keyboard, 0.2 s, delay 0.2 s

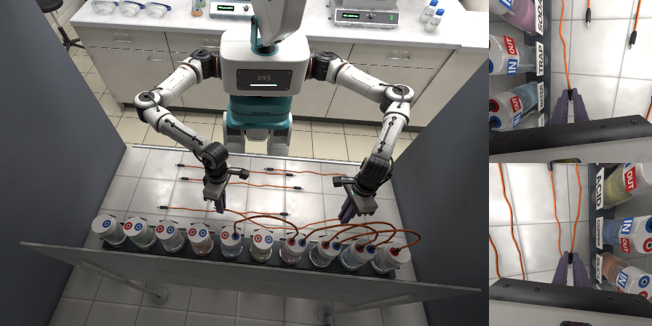R -75 833 362, 1 98 -18, -30 -17 -94, 11. L 351 833 324, -4 98 -17, -11 17 98, 11. Base. Camera 907, 1 83 55, 100 -1 0

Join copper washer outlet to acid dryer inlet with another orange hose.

R> a7 r14 k5 e4 l4 x11 L> a13 r13 k4 q5 j5 x11
